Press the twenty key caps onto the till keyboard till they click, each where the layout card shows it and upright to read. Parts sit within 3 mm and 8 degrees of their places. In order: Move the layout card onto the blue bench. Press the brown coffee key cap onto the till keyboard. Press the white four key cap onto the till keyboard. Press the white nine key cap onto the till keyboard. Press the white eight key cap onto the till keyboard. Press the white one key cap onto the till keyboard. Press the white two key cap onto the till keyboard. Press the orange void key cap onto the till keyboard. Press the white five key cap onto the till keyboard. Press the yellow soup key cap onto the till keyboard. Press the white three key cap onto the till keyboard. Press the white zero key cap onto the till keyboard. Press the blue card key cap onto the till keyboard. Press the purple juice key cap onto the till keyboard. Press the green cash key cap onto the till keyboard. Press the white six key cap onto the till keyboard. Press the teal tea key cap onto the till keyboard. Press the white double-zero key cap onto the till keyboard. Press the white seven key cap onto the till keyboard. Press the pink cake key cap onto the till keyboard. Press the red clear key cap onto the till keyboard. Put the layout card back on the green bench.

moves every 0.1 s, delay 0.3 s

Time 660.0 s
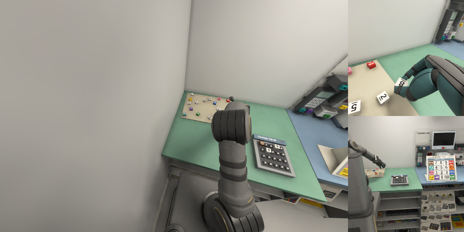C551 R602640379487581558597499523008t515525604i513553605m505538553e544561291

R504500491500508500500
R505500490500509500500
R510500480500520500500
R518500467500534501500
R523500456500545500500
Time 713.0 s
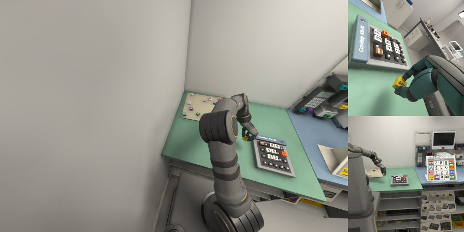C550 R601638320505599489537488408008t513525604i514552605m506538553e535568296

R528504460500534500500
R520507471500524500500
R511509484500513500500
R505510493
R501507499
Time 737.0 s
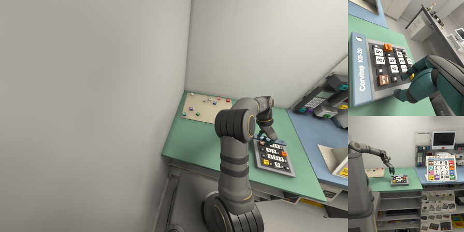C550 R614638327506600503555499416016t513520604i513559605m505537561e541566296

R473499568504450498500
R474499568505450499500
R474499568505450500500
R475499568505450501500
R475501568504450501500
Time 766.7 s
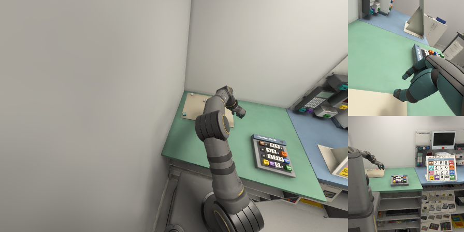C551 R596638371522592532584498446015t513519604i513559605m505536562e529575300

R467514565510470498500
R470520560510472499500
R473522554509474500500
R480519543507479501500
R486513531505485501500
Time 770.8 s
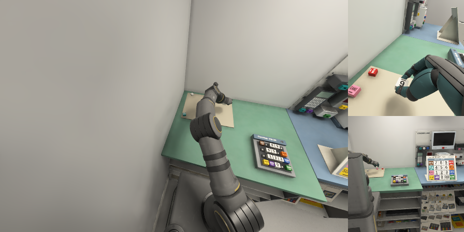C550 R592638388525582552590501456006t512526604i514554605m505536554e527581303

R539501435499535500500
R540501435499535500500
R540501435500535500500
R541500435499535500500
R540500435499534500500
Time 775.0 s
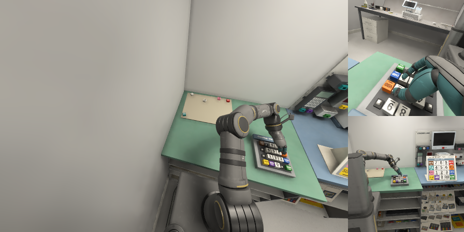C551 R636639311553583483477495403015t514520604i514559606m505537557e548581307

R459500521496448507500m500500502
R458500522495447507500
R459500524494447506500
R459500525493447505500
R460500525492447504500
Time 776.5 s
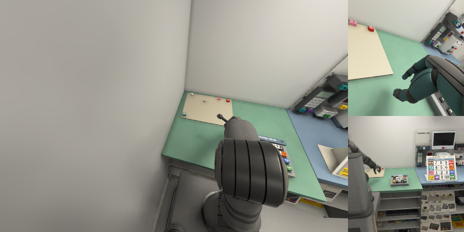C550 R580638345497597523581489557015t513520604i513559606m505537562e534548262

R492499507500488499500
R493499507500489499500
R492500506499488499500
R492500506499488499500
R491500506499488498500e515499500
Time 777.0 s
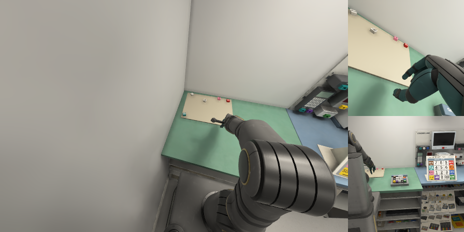C550 R572638350495598519556487582015t513520604i513559606m505537562e541547261

R491499507500488498500e513500500
R487498510500483497500e510500503
R481498513500476497500
R475500515499470496500
R471500517500464495500
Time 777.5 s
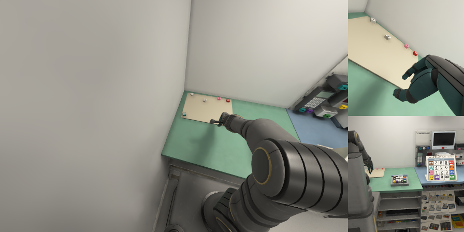C550 R568638353494598517539487591015t513520604i513559606m505537562e547547261

R465500521501457493500
R460499524503451492500
R457499526504447492500
R456501526505446493500
R457506526506446494500
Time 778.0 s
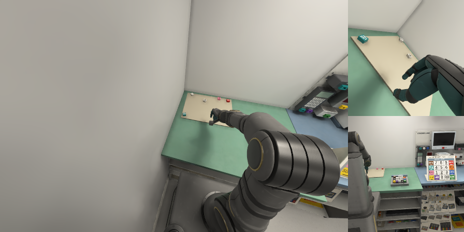C550 R555638360495599514485486598015t513520604i513559606m505537562e545549270

R457511526507446496500
R457515526508446497500
R459517525508448498500
R462517523508452499500
R469515519507460501500
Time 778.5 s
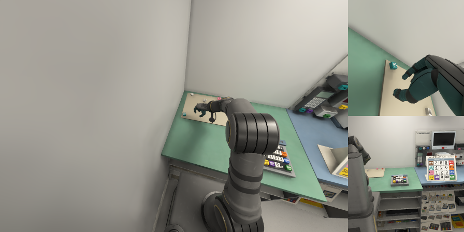C550 R535640372493598517417485553015t513520604i513559606m505537562e542560290

R477511514506469501500
R485507509504480501500
hold
hold
hold
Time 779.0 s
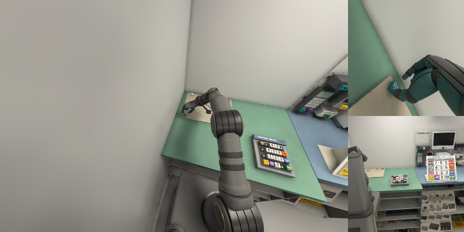C551 R520647381481597519402484488015t513520604i513559606m505537562e543579306

hold
R502506501500502501500t499497501i499503500
R503512502
R503516502500502500500i500503500
R502513501t500499500i500501500
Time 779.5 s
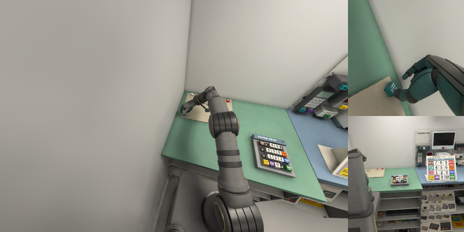C551 R519648381480596519403483486016t513519604i513560606m505537562e543581306

R501508499
hold
hold
hold
R501500500t500504500i500496500
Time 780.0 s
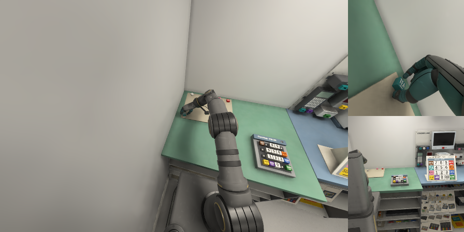C551 R519653382481596519402483487020t513517605i513562606m505537562e543583307

Rt500510500i500491500
Rt500507500i500493500
Rt501511497i501490497m500500499
R500496500t502521492i503480492m500500497
R500491500t504531486i506471486
R500484500t504531485i506471485m500500497
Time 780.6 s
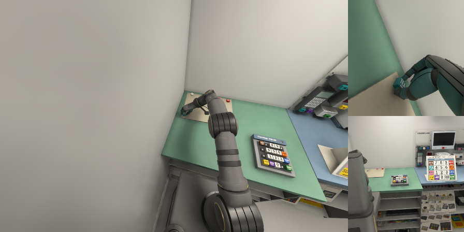C551 R520653382481596519402483487010t513524605i513555605m505537562e543583307

R502479499500501500500t503530486m500500497
R508474495500504500500
R517471489500509500500i506470485m500500497
R530473480500516500500
R541477472500522500500
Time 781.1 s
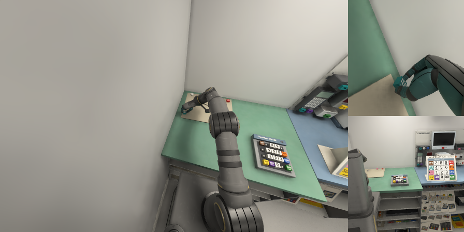C551 R520646381481596519402483489007t513526604i513554605m506537557e543579305

R551486465500528500500m500500498
R557493461499531499500
R559499460499533499500
R560500459498533499500m500501498
R560501460498533499500
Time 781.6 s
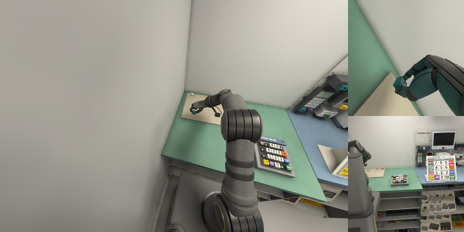C550 R538638370489596525404483523007t513526604i513554605m506537554e546560290

R560500460498533499500
R560501460498533499500
R561500460499534499500
R560501461498534499500
R560500461498534499500
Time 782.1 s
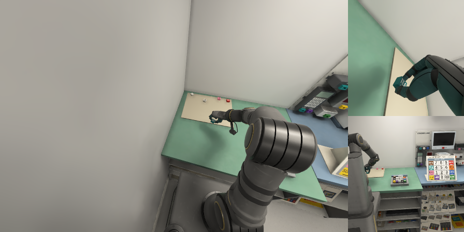C550 R566638351504597525428485568007t513526604i513554605m506538552e550550271

R560500461498533500500
R561500461498533500500
R561501462498533500500
R560501463498533499500
R557501465498532499500
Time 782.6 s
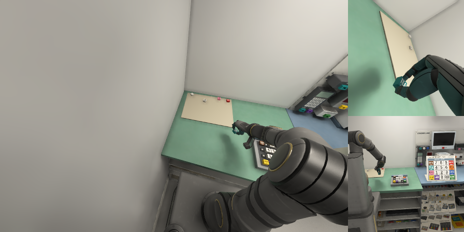C550 R593638333516597518472487595007t513526604i513554605m506538552e553546258

R551501468499529499500
R541504475499523500500
R529507482499516500500
R517510491
R508510497499504499500
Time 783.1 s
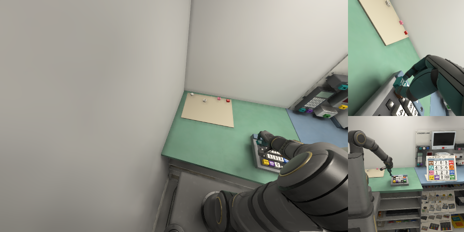C550 R617639318522597507518488598007t513526604i513554605m506538552e554546255

R503507500500501499500
hold
R500501500
hold
hold
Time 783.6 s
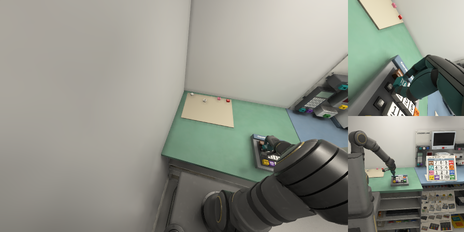C550 R621642315523597505525489596007t513526604i513554605m506538552e555547259

hold
hold
R500500501
R499500502
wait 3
R499501499498500500500
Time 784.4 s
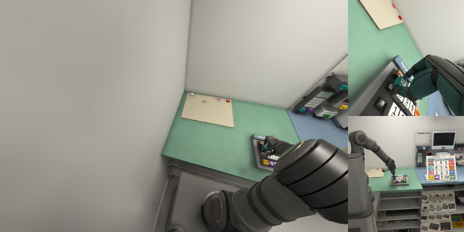C550 R621642315523597505525489596007t513526604i513554605m506538552e555547259

R498502499496500500500
R499505499
R500507500
R501509500
R500509500
R500509500
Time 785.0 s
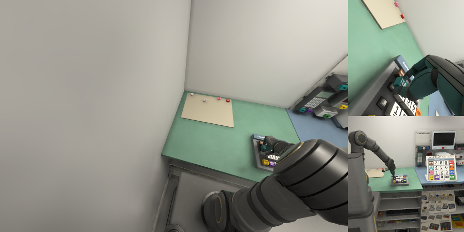C550 R620644315523597502525492596007t513526604i513554605m506538552e555547260

R500510500
R500510501
R500510501
hold
R500508501499500500500
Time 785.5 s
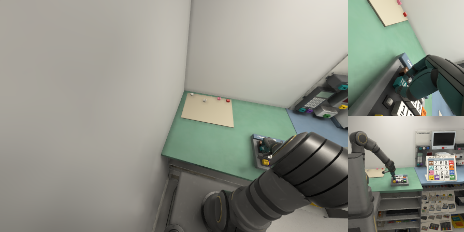C550 R621648315523597502525492596007t512526604i513554605m506538552e557548264

hold
hold
hold
R501503500t503516495i503484495
R501499500t501500500i500499500
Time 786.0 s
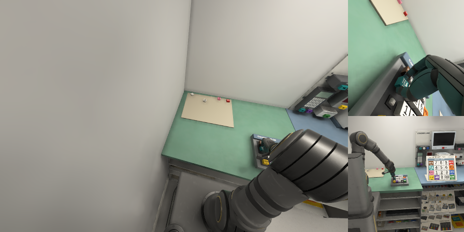C550 R621648315524597502526492596007t511526604i513554605m506538552e557548265

R501498500t500499500i500501500
R500498501t500498500i500501500
R500495501t500498500i500501500
R500490501t500498500i500502500
R501483500t500498500
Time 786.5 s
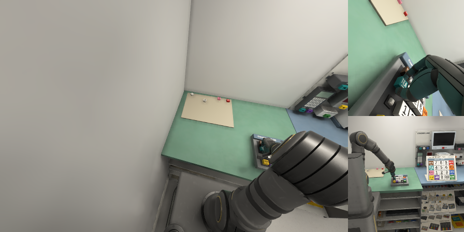C550 R620647315523597501525492596011t512523604i513556605m506538552e556548264

R500479501
R496480508500497499500t500497500m500499504
R489484519499495498500t501498500m500499505
R480490534499490497500m500500505
R472496547498487496500i500501500m500500505
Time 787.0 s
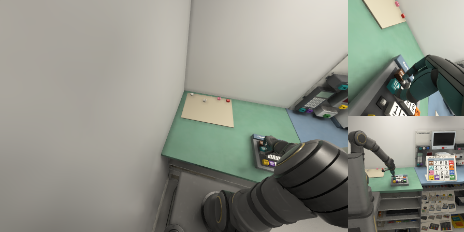C550 R620640316524597502524492597014t511521604i513558605m506537554e554546257

R466499558498484494500m500500505
R461500564498482493500m500500502
R459500567499480493500m499500502
R459500568499480493500
R459500569500480493500
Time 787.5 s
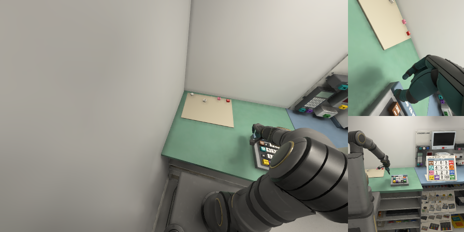C550 R608638336530595504504494600016t512520604i513559605m506537561e553547263

R458499569500480492500m500500501
R458499568501480492500
R459499568502480492500
R459499568502481493500
R460500568503481493500
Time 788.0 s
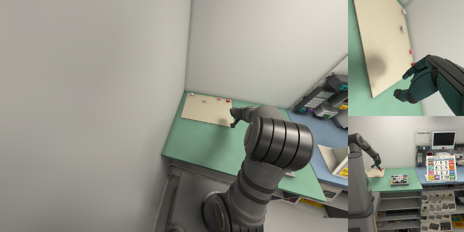C550 R590638367539591513473497596016t512520604i513559605m505537562e548553279

R460506568503481493500
R461512567503480493500
R463518563504481494500
R467521557504483494500
R475519544504487496500
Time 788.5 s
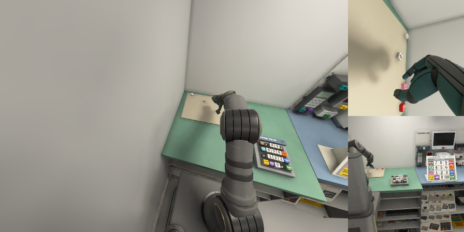C550 R571640398542586528446499584016t512520604i513559605m505537562e543567297

R482514532503491497500
R491507518
hold
R501500502501499500500
hold
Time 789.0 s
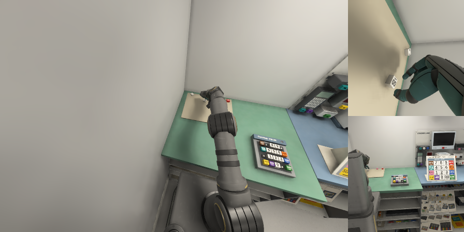C551 R560648417541582539431500573016t512520604i513560605m505537562e543585308

hold
R503506499t500497500i500503500
R504512499500501500500
R504515500i500502500
R502513500
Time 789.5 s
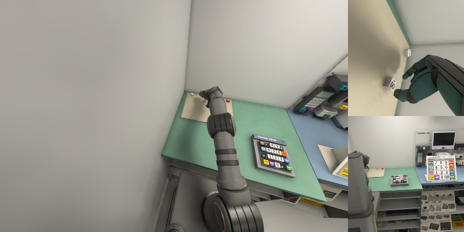C551 R560649417541582540431500572018t512519604i513561605m505537562e543586309

hold
R501504499
hold
hold
hold
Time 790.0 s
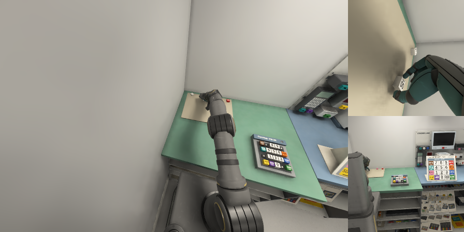C551 R561653417541582539431500573020t512517604i513562605m505537562e544588309

hold
hold
hold
R501498499
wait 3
R501500500t501502500i500498500
R501501500t501508500i500492500
